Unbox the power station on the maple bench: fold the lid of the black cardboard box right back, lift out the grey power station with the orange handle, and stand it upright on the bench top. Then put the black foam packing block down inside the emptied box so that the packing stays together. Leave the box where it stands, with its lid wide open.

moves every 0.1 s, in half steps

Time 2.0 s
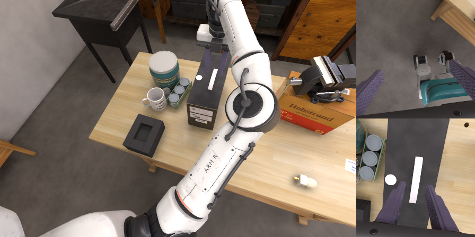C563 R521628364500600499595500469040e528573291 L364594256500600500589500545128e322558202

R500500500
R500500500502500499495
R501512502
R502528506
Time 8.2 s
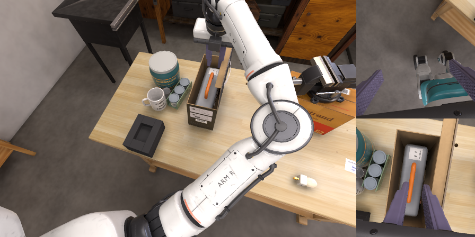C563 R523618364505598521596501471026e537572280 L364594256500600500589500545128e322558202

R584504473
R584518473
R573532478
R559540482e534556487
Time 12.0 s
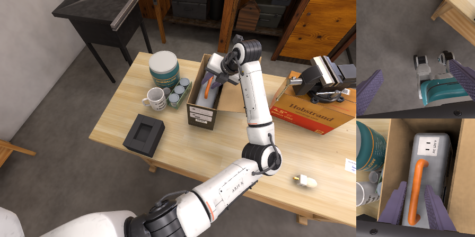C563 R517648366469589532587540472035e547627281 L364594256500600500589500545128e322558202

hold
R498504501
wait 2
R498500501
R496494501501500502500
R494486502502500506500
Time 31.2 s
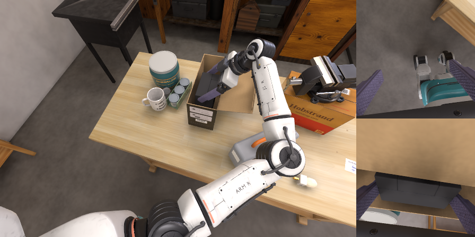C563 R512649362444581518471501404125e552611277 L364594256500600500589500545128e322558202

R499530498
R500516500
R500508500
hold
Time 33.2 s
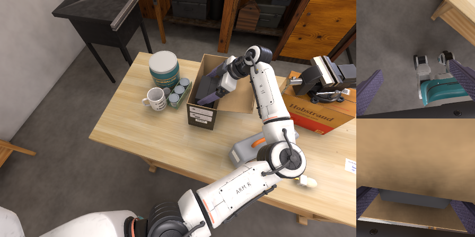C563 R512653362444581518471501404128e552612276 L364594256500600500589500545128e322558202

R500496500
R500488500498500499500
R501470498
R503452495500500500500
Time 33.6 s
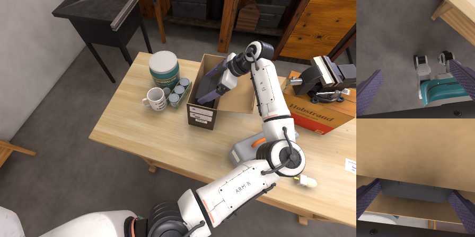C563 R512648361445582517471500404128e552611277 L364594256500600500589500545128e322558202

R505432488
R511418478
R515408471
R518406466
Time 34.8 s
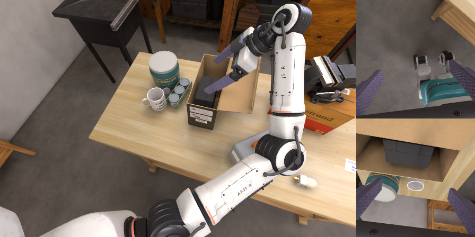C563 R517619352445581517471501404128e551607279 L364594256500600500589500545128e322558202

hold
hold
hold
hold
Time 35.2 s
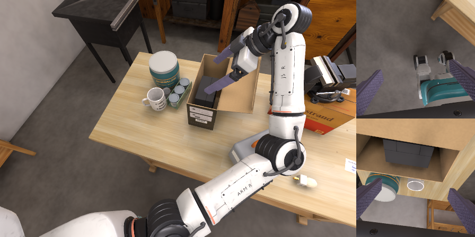C563 R517619352445581517471501404128e551607279 L364594256500600500589500545128e322558202

done
